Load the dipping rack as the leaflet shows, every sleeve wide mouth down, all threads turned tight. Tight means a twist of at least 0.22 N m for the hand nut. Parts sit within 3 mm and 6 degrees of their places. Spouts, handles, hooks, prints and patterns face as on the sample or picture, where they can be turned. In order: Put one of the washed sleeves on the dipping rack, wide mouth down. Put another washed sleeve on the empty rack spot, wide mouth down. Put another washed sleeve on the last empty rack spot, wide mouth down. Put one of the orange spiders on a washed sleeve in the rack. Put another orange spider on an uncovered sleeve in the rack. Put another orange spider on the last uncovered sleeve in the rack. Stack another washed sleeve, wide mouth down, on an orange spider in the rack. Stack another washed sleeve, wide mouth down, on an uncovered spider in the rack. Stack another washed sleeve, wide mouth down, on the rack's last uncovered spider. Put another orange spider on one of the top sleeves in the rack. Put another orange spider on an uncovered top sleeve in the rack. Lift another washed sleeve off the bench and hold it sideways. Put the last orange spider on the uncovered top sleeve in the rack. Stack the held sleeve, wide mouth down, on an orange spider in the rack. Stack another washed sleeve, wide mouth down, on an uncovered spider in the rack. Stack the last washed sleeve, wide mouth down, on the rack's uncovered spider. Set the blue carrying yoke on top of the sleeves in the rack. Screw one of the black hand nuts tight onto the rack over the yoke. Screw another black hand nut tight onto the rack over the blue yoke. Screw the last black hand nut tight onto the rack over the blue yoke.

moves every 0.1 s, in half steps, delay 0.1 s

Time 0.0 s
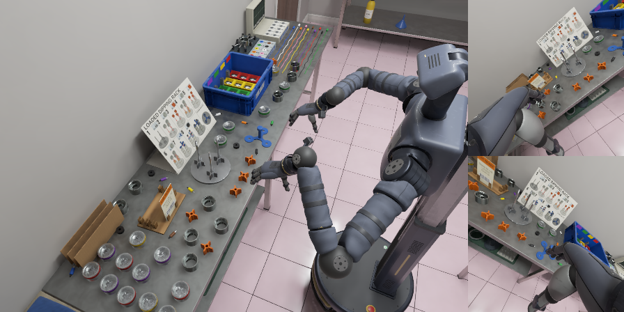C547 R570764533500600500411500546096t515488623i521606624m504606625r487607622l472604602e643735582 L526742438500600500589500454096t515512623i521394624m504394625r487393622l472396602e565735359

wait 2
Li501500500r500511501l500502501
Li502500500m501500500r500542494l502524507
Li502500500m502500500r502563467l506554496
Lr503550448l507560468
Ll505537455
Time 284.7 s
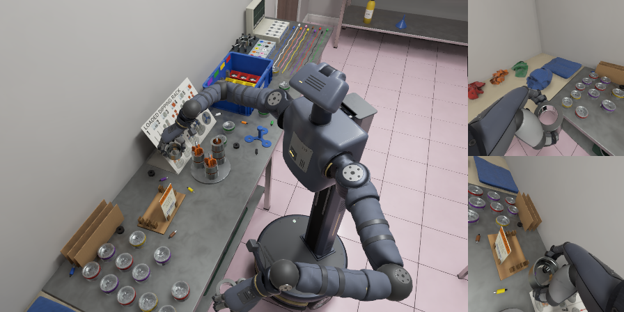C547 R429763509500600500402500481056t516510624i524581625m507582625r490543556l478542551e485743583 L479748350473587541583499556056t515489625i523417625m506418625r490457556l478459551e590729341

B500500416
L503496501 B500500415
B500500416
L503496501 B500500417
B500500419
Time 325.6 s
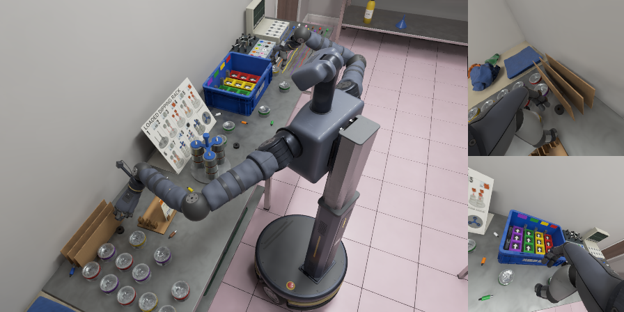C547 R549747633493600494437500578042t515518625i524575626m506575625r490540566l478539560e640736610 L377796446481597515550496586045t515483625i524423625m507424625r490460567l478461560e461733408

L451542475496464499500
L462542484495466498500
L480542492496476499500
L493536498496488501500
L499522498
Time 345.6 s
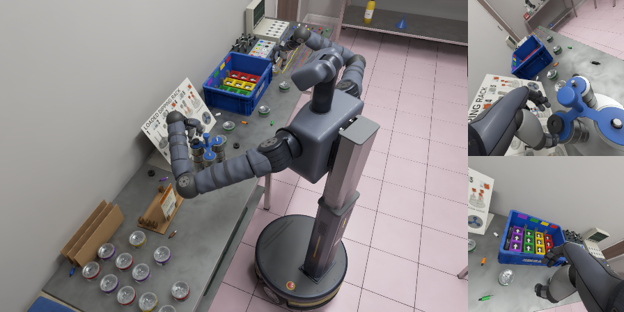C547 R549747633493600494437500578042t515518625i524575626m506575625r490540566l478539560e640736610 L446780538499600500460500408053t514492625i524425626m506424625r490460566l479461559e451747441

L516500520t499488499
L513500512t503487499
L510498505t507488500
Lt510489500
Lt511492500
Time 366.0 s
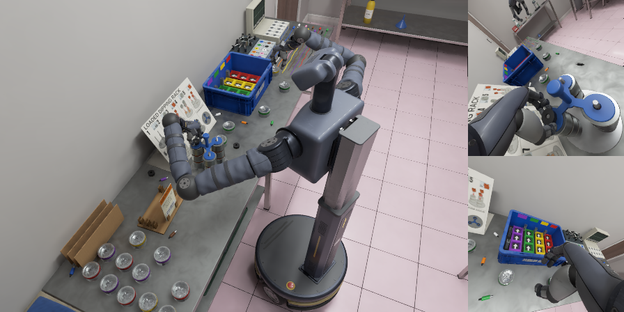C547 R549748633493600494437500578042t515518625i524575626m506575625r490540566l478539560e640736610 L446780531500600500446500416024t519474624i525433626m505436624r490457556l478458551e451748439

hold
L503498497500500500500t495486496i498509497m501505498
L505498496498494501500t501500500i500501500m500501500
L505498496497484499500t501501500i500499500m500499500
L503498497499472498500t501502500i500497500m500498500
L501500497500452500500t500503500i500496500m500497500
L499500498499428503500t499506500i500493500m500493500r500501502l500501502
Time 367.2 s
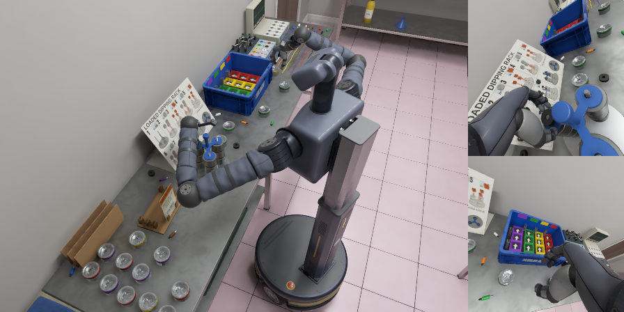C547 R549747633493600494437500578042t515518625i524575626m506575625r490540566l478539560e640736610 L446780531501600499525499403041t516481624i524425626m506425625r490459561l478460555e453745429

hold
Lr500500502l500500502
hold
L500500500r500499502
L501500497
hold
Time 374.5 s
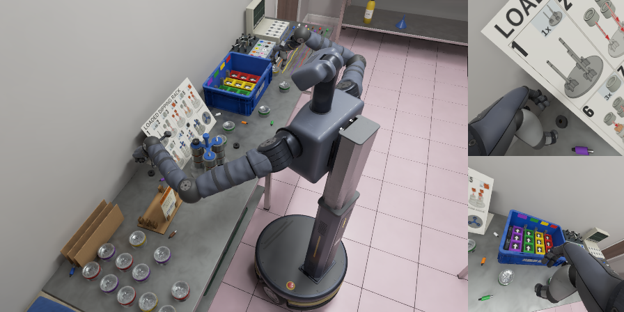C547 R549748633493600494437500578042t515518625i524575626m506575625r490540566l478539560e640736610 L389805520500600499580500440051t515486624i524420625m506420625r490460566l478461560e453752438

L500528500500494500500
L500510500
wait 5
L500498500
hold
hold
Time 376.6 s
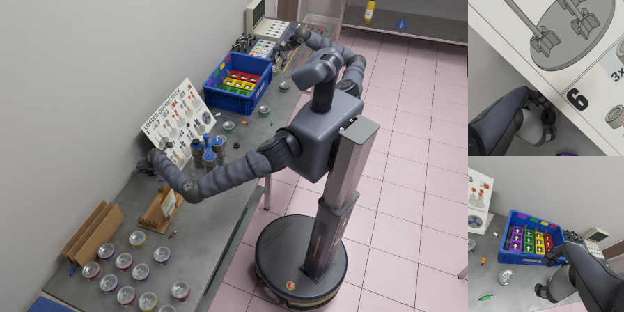C547 R549748633493600494437500578042t515518625i524575626m506575625r490540566l478539560e640736610 L387820519500600500582500443041t515481624i523425626m506424626r490460566l479461559e454757442

Lt500487500i500514500m500513500
Li500514500m500513500
Lt500493500i500508499m500506499
Lt501488496i499506497m500504497r500500499l500500499
Lt503475492i498510496m500508495r500500497l500500497
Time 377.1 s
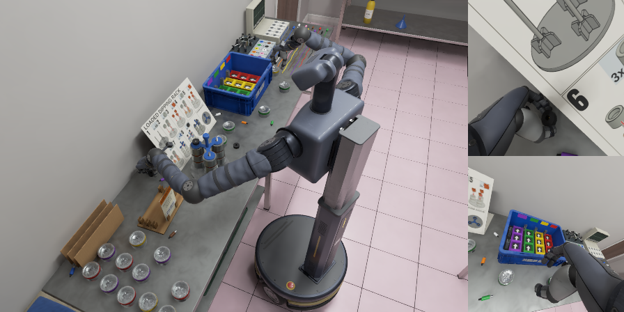C547 R549747633493600494437500578042t515518625i524575626m506575625r490540566l478539560e640736610 L387820519500600500582500443028t514477626i524434626m506433626r490460566l479461560e454757442

Lt504467487i498515495m499513494l501500497
Li498516495r500500497
Lt504469488i497518494m499515494r500500497l501499498
Ll501500498
Lr500500497l500500498
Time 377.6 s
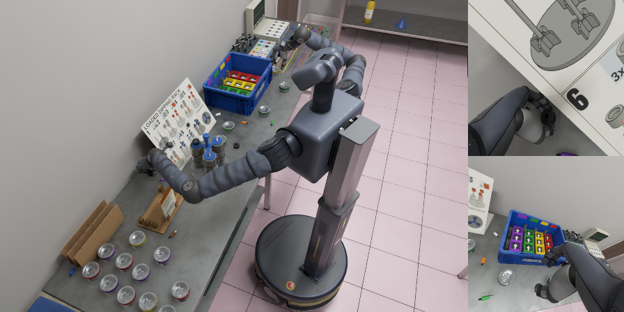C547 R549748633493600494437500578042t515518625i524575626m506575625r490540566l478539560e640736610 L387820519500600500582500443025t514473624i524433626m505433625r490460561l479460555e454757442

L500496500l500500498
L500472500r500499497l500500498
L500442500501500502500
L507416495501500508500r500499498l500499498
L515400488502500512500
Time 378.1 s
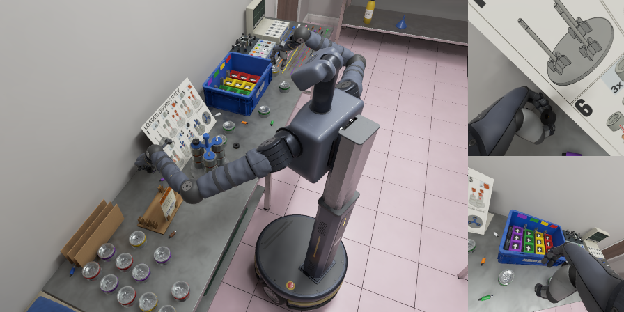C547 R549748633493600494437500578042t515518625i524575626m506575625r490540566l478539560e640736610 L387812519499600500582501443025t514473624i524433626m505433625r490459558l479460553e454755440

L526394484502500512500
L534396483503500509500r499499499l500499499
L543400489503500508500
L552404496502500506500e501462468
L558410509i497519494r500498499e496464484
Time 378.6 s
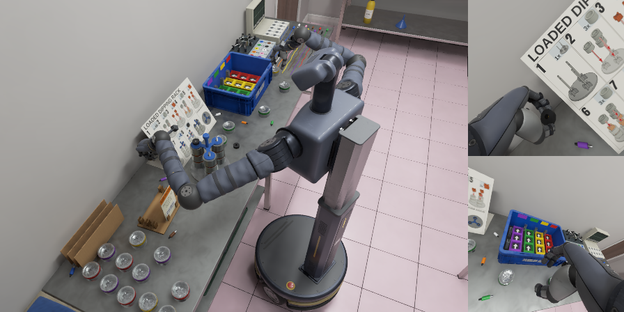C547 R549747633493600494437500578042t515518625i524575626m506575625r490540566l478539560e640736610 L396785516489599503582511443025t514473624i524433626m505433625r490458556l478459551e454746428

L565418521e494480502
L570428536e489492527
L573440550499500496500e484498544
L574458565497500492500e481504564
L572472576497500491500e480508581
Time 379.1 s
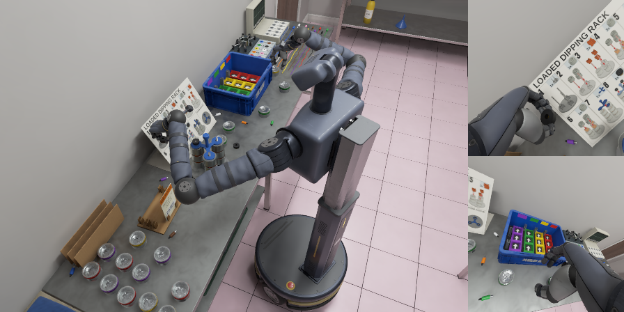C547 R549747633493600494437500578042t515518625i524575626m506575625r490540566l478539560e640736610 L416765527490599503582510443025t514473624i524433626m505433625r490457556l478459551e451741434

L568484582496498489500
L560494578498498488500
L546498564498500490500
L531500546497500492500
L517500524
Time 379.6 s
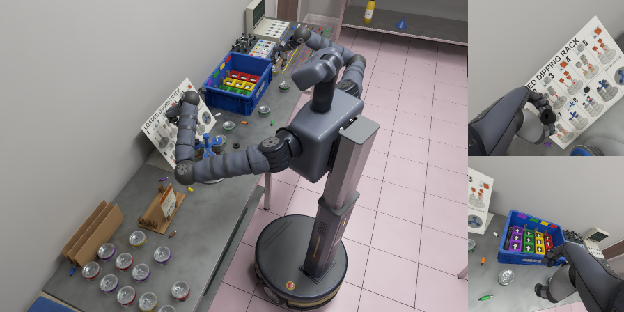C547 R549748633493600494437500578042t515518625i524575626m506575625r490540566l478539560e640736610 L430762544499600500583501444025t514473624i524433626m505433625r490457556l478459551e449743452

hold
hold
hold
L500500500
hold
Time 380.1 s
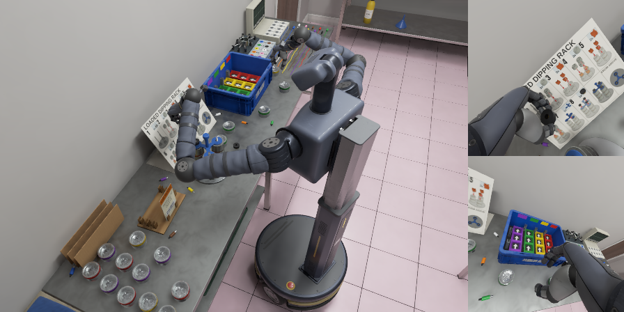C547 R549748633493600494437500578042t515518625i524575626m506575625r490540566l478539560e640736610 L432763546500600500583500444025t514473624i524433626m505433625r490457556l478459551e449743456

hold
L500500500
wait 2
L500500500 B497500503
B487500512
B473499525
R503494490 B460499538
L505492485 B450498547
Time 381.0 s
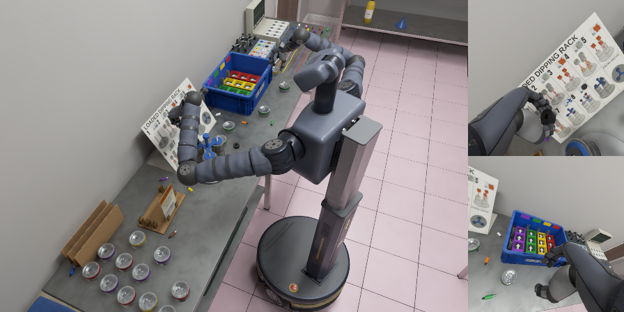C547 R547749629493600493435501576042t515518625i524575626m506575625r490540566l478539560e640736608 L433764538500600499585499447025t515473624i524433626m505433625r490457556l478459551e454743448

R504494492 B443497554
B439497558
L501500502 B439497556
B442497553
Li497520493m501514495 B449497548
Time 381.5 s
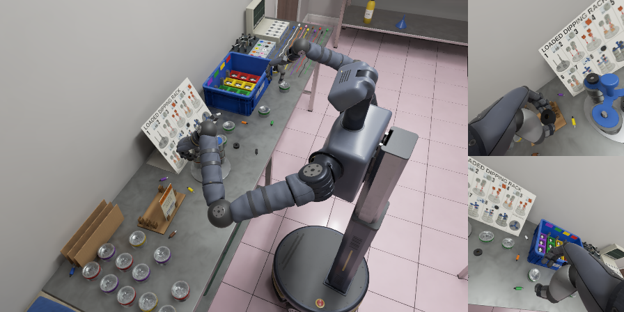C547 R542748599495600492421500561042t515518625i524575626m506575625r490540566l478539560e636736598 L448763487500600500594500465025t514473624i524433626m505433625r490457556l478459551e486743404

R500500500 B459498538
B471499525
L495504508 B485499512
R497506510 L495504510
hold
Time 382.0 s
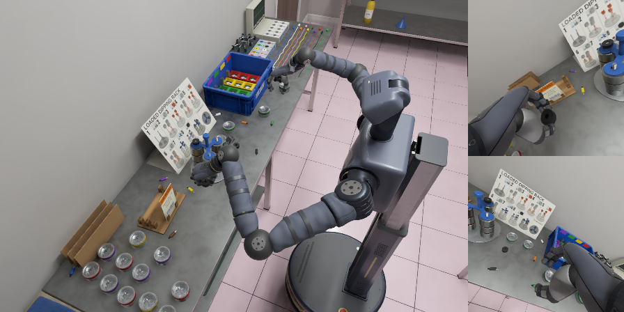C547 R544747579495600492414500551042t515518625i524575626m506575625r490540566l478539560e636736591 L464762456499600500597501477025t514473624i524433626m506433625r490457556l478459551e511744379

hold
hold
hold
hold
Lt505469489
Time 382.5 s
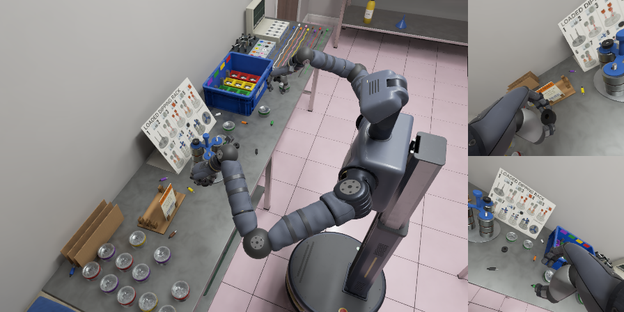C547 R543747580495600492414500551042t515518625i524575626m506575625r490540566l478539560e636736591 L464763457500600500597500477025t514473624i524433626m506433625r490457556l478459551e511744380

hold
hold
L501500504 B500500500
L499502526504494499500
L494506555507488495500
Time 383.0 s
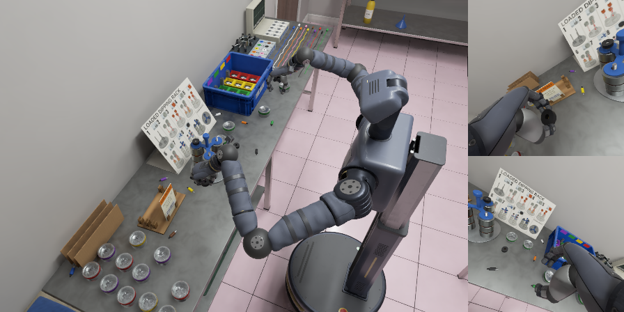C547 R543748580495600492414500551042t515518625i524575626m506575625r490540566l478539560e636736591 L463763458500600500597500477025t515473624i524434626m506433625r490457556l478459551e511744380

L492510584506484494500t506469488
L492508603507482495500
L495504610506480498500
L499502611504482499500
L501498610500482500500e499478615
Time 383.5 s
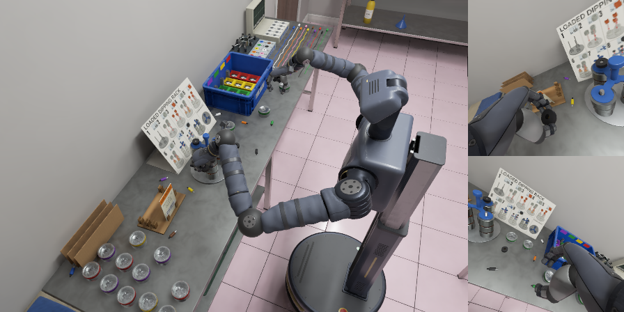C547 R543748580495600492414500551042t515518625i524575626m506575625r490540566l478539560e636736591 L462765480504600506600497491025t517474624i524434626m506434625r490457556l478459551e507745402

L503498609498480501500
L504500607497478503500
L508504599496478506500
L507510566496480508500
L504516528496486506500t503469488
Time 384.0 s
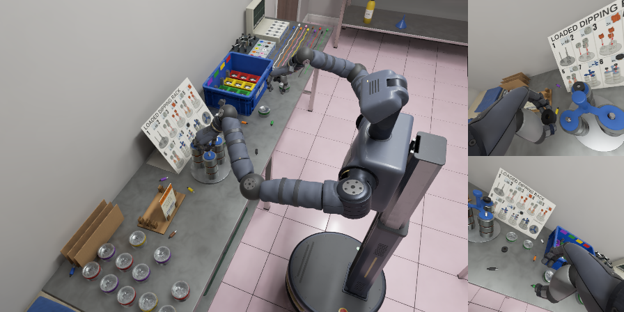C547 R543748580495600492414500551042t515518625i524575626m506575625r490540566l478539560e636736591 L463765511501600504599498512025t517474624i524434626m506434625r490457556l478459551e512738438

L499512504
L499504498501498502500
hold
hold
L501516502
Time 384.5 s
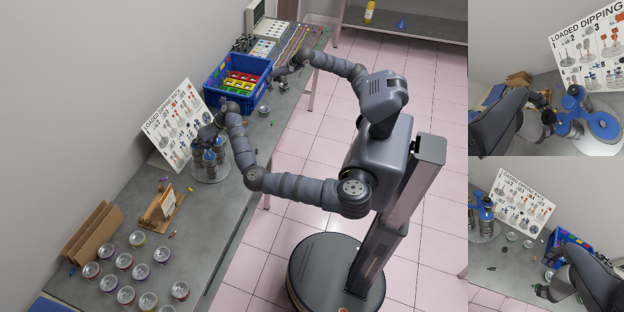C547 R543748580495600492414500551042t515518625i524575626m506575625r490540566l478539560e636736591 L463768512499600503599501517025t516474624i524434626m506434625r490457556l478459551e512738440

L500530500
L501532497499500498500
L501524497
L500512500
L500504500
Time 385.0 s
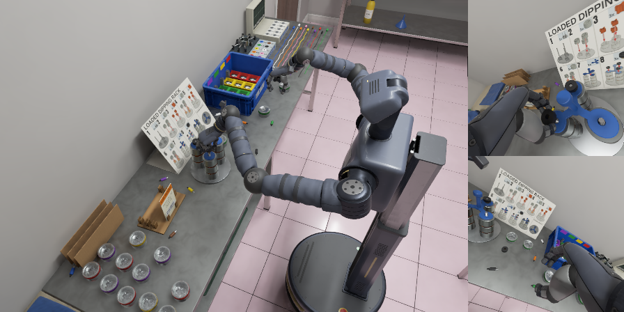C547 R543748580495600492414500551042t515518625i524575626m506575625r490540566l478539560e636736591 L463774513500600502599500517025t516474624i524434626m506434625r490457556l478459551e513742440

hold
hold
hold
Lt502469488m500513496
hold
L501498497
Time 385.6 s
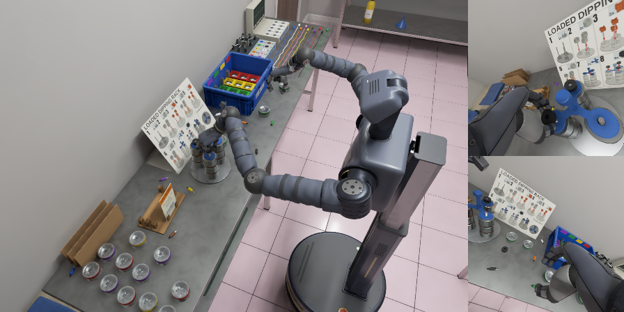C547 R543748580495600492414500551042t515518625i524575626m506575625r490540566l478539560e636736591 L463774513499600502599500517025t516473624i524434626m507433625r490457556l478459551e513742440

hold
hold
Lt506469488m499515494
L500500500
L500502500
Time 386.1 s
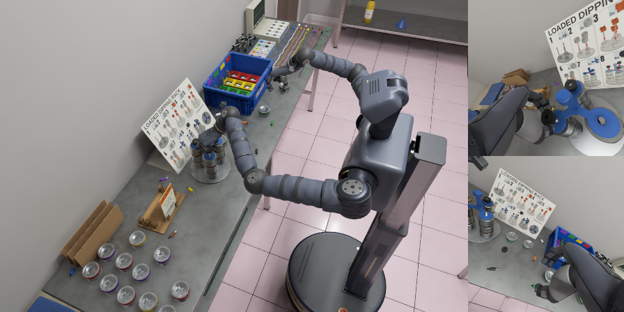C547 R543748580495600492414500551042t515518625i524575626m506575625r490540566l478539560e636736591 L463774512499600502599500517025t514473624i525434626m507432626r490457556l478459551e513742440

L500506500
L500510500
L500510500
L500510500
L500510500
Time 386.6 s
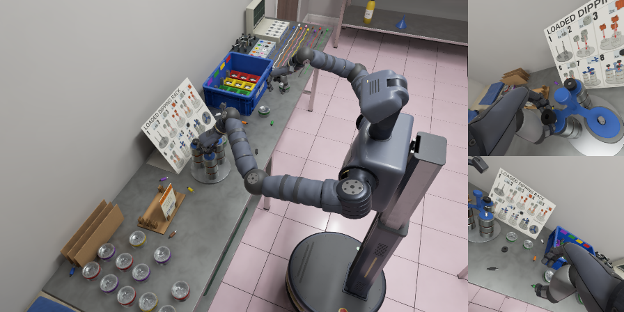C547 R543748580495600492414500551042t515518625i524575626m506575625r490540566l478539560e636736591 L463776512499600502599500517025t515473624i525434626m507433626r490457556l478459551e513743440

L502510499
L502510499
L499508498
hold
hold
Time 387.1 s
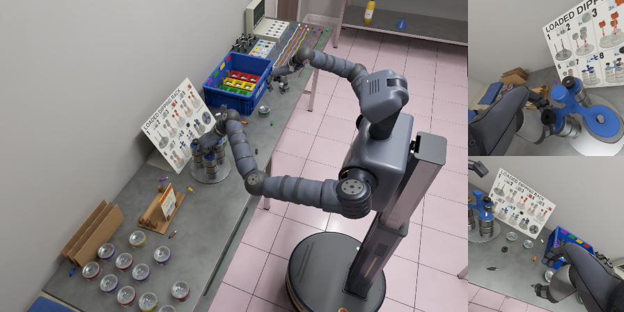C547 R543748580495600492414500551042t515518625i524575626m506575625r490540566l478539560e636736591 L463778513499600502599500517025t515473624i525434626m507433626r490457556l478459551e513744439

hold
L499504498500514500500
L499504498500530500500e487502469
L499502498500536500500
L499504498500532500500t504476492i497515495m500510496
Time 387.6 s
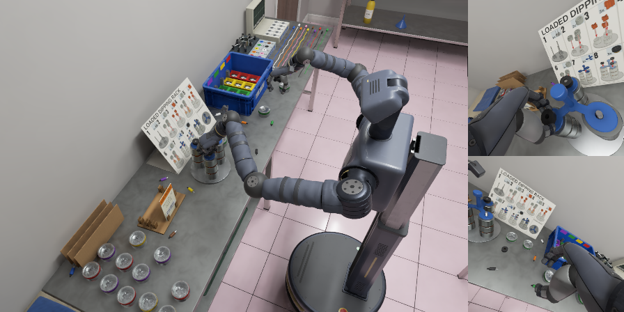C547 R543748580495600492414500551042t515518625i524575626m506575625r490540566l478539560e636736591 L463778512499600502600501507025t516473624i524434626m507433626r490457556l478459551e512745436

L494504500499520498500t501491498i499505499m500503499
L488504502t499501500i500499500m500499500
L482504502497502499500t498501500i500497500m500497501
L475506501t499501499i500496500m500495500
L474504492498500501500t499499499i500495500m500495500
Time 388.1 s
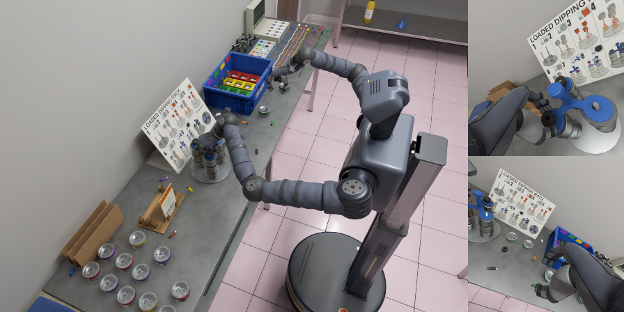C547 R543747580495600492414500551042t515518625i524575626m506575625r490540566l478539560e636736591 L462778513501600501600500491032t516480625i524433626m507433626r490457556l478459551e511744434

L477504483t500499499i500493500m500493500r500502504l500500503
L474502480t499495499m500495500l500501503
L469502486t498491499r500502507l501502506
L469502496t499487499r500500504l500501504
L471502508t502484500r500500504l500500503
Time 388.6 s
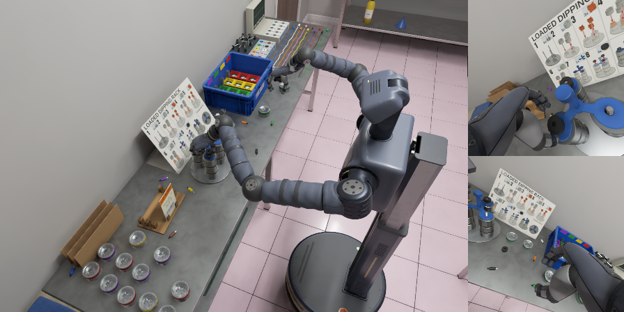C547 R543747580495600492414500551042t515518625i524575626m506575625r490540566l478539560e636736591 L457779510501600500600499491053t513492624i524425626m507425626r490459560l478460555e511744433

L480500522t505485500l500500502
L491498529t508488500r500500502
L503498533t510493500
R503500503 L514500533t510499501r500501501l501500501
R503500503 L523500528t509505501r500501501
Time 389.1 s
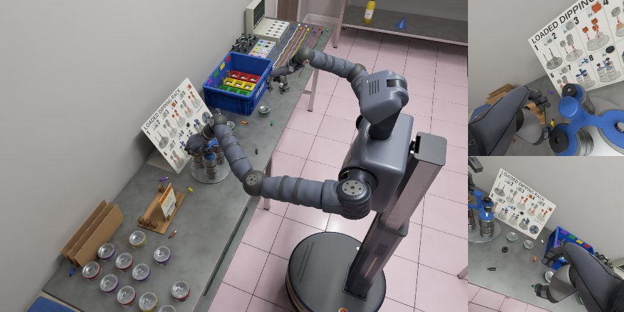C547 R543748580496600492414500551042t515518625i524575626m506575625r490540566l478539560e636736591 L452779513501600500600500491031t511470623i524424626m507424626r490459565l478460558e512741438

L529502515t507512502
R499500498 L530504500t503515502
L525504487t499517502
L518502479t495516502
R501498497 L509500473t494513501
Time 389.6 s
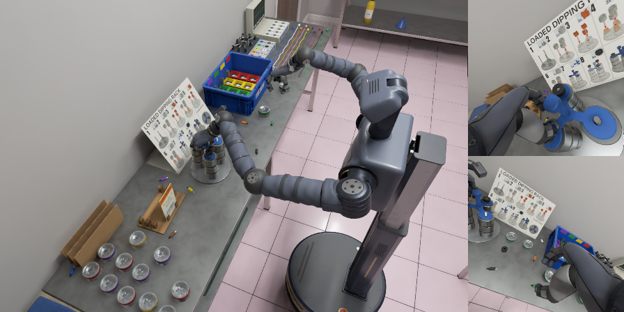C547 R543748581495600492414500551042t515518625i524575626m506575625r490540566l478539560e636736591 L458779517500600500600500491037t524476624i524424626m507424626r490460566l479460559e513743439

R499498498 L497500469t493508500
L487500471t492502500e491500474
L481500481t491496500e493492486
R500500500 L475500490t493493500
L474500499t495489500
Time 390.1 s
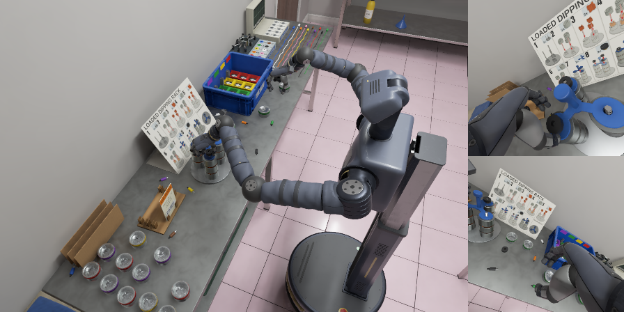C547 R543747580495600492414500551042t515518625i524575626m506575625r490540566l478539560e636736591 L458779510500600500600500491054t516494625i524424626m507424626r490460566l479460559e511744433

L476498509t499487500
L481498519t503486499
L488498526t507487499
L501498532t510490500
R501502504 L512498534t512494501
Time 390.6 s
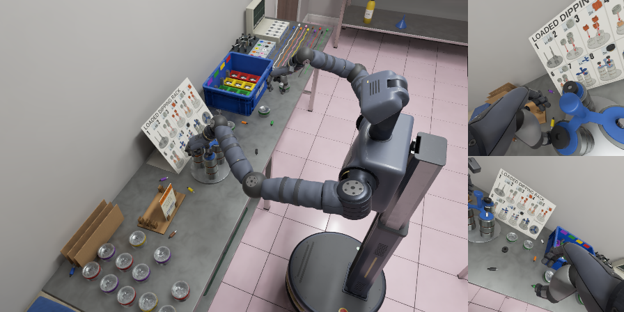C547 R543747580495600492414500551042t515518625i524575626m506575625r490540566l478539560e636736591 L452779512501600500600499491038t506478623i524424626m507424626r490460566l479460559e512741438

L523500530t512501501
L531502521t512508502
L532502507t509515503
L529504492t504519504
L520504478t498519503
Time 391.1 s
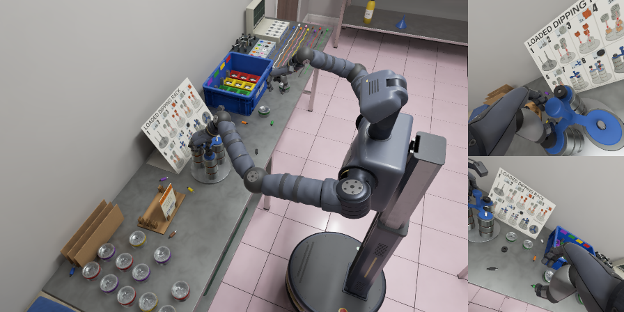C547 R543748581495600492414500551042t515518625i524575626m506575625r490540566l478539560e636736591 L456779517500600500600500490029t523468622i524424626m507424626r490460566l479460559e513742440

R499498496 L509502471t496513501
L497500469t495508500
R497500497 L488498472t494502500
L481498481t493497500
R500500500 L476500492t493493500
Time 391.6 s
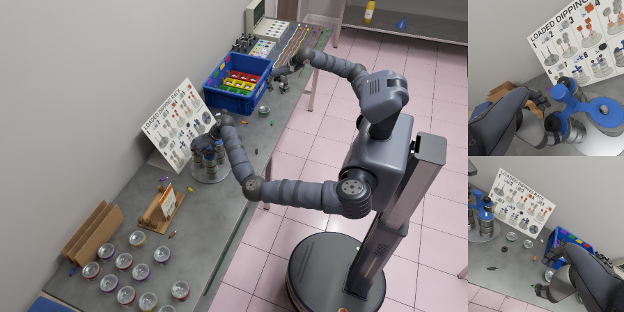C547 R543748580495600492414500551042t515518625i524575626m506575625r490540566l478539560e636736591 L459779511500600500600500491053t522493625i524424626m507424626r490460566l479460559e511745433

L472500499t492488499
L473498508t496484499
L479498518t501483499
L489498527t506484499
L501498533t509488500
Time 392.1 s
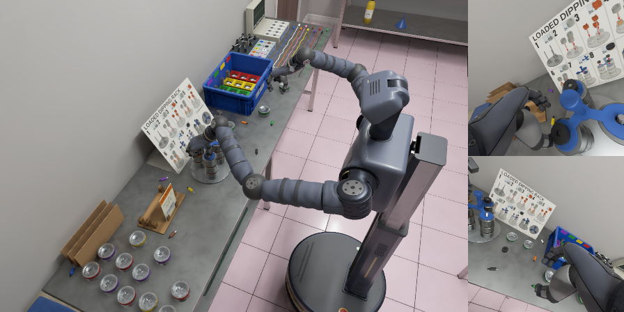C547 R543747580495600492414500551042t515518625i524575626m506575625r490540566l478539560e636736591 L453780510501600500600499491047t506486623i524424626m507424626r490460566l479460559e511743435

R504502505 L512498534t511493500
L523500530t511500501
L530502519t511508502
L532504506t508514504
R499498498 L526504491t503518504e493506479
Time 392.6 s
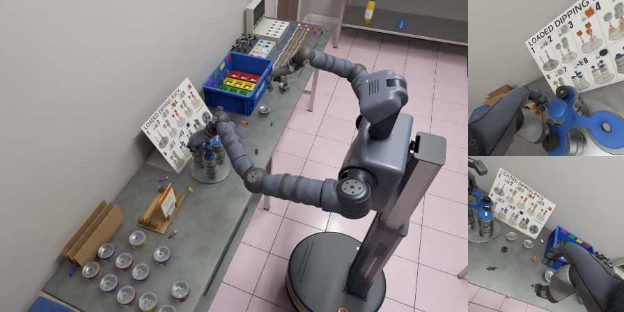C547 R543748581495600492414500551042t515518625i524575626m506575625r490540566l478539560e636736591 L456779517500600501600500491026t520466621i524424626m507424626r490460566l479460559e513742440

L518504479t497519503
L511502473t495516502
R498498494 L505502477t494511501
Lt493505500
Lt493499499
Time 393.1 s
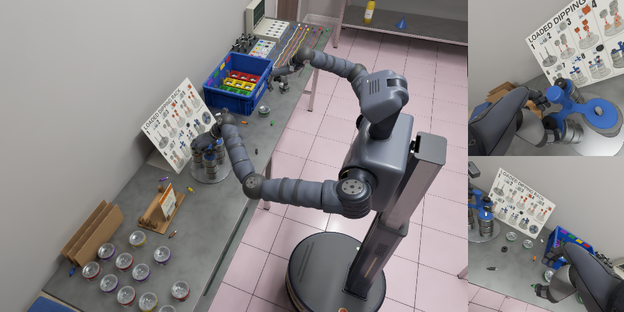C547 R543748580495600492414500551042t515518625i524575626m506575625r490540566l478539560e636736591 L459780513500600500600500491051t521490625i524424626m507424626r490460566l479460559e511744434

R501500502 Lt492496499
L501498502t493494499
Lt495492500
Lt498491500
R500500500 L497500497t499491500
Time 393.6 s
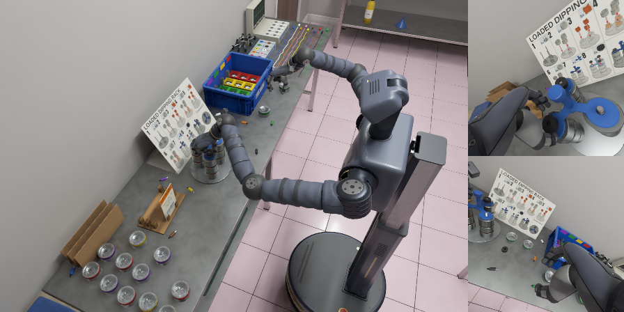C547 R543747580495600492414500551042t515518625i524575626m506575625r490540566l478539560e636736591 L460779513500600500600500491049t513489625i524424626m507424626r490460566l479460559e511744434

L491500488t500490499
L485500482t500489499
L476500481t501488499
L471500489t501486499
L471500502t504486499
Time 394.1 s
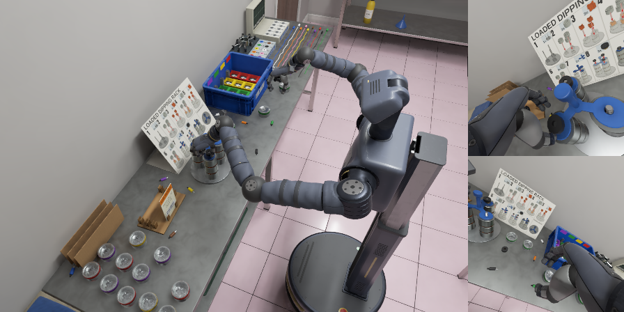C547 R543747580495600492414500551042t515518625i524575626m506575625r490540566l478539560e636736591 L456779509500600500600500491046t510485624i524424626m507424626r490460566l479460559e510744432

L476500515t506487499
L485500524t507491499
L496500529t508496499
L506500530t508501500
L514502527t507506501
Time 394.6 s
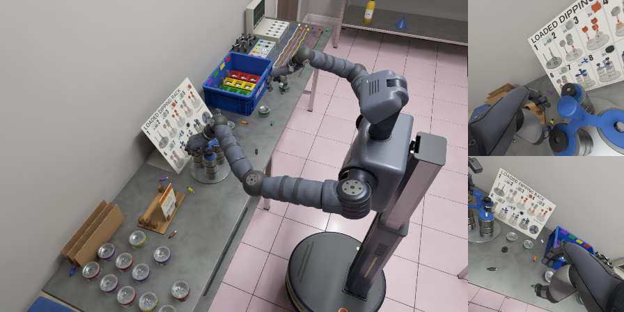C547 R543748580495600492414500551042t515518625i524575626m506575625r490540566l478539560e636736591 L452779513500600500600500491029t514468622i524424626m507424626r490460566l479460559e512741439

L523502522t506510502
L528502513t504514503
L530504502t501517503
L528506488t497518503
L519504476t494516502
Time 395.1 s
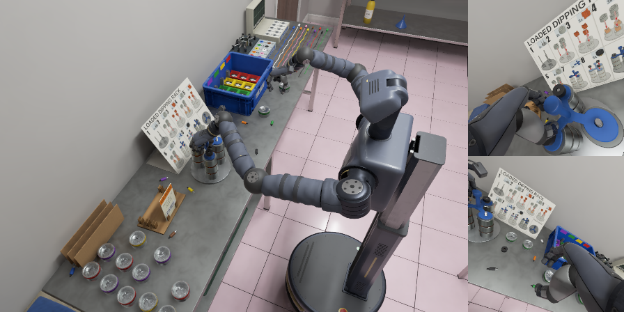C547 R543748581495600492414500551042t515518625i524575626m506575625r490540566l478539560e636736591 L457779517500600501600500491037t524477624i524424626m507424626r490460566l479460559e513742440

L508502469t493511501
R499498496 L495500470t492504500
L487502475t492499500
R500500500 L482502485t494495499
L476502494t496492499
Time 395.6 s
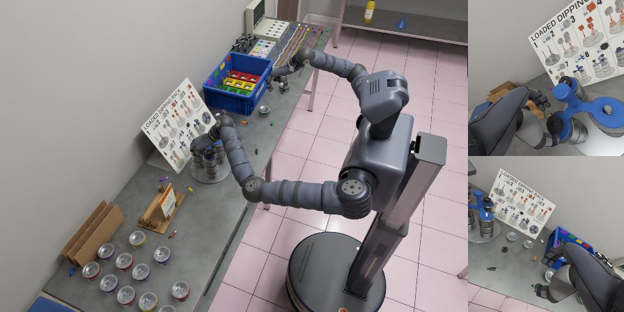C547 R543747580495600492414500551042t515518625i524575626m506575625r490540566l478539560e636736591 L458780510500600500600500491053t514492625i524424626m507424626r490460566l479460559e511745433

L476500504t499490499
L479500514t502489500
L487500522t506489500
L493498528t509490500
L503500533t512492500
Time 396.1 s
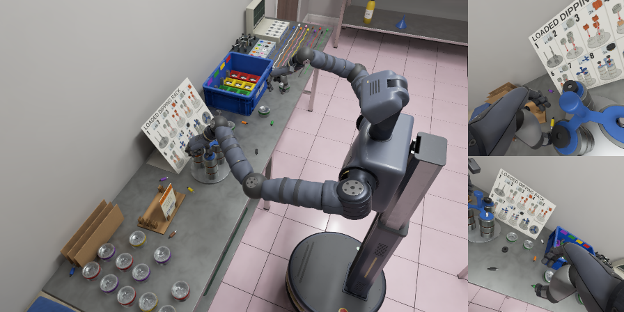C547 R543747580495600492414500551042t515518625i524575626m506575625r490540566l478539560e636736591 L452780511500600500600500491040t506480623i524424626m507424626r490460566l479460559e512742437

R501502504 L517500534t513497501
L527502528t513503502
R503500503 L531504516t510510503
R502500499 L532506499t505515503e495506487
L525504487t500516502
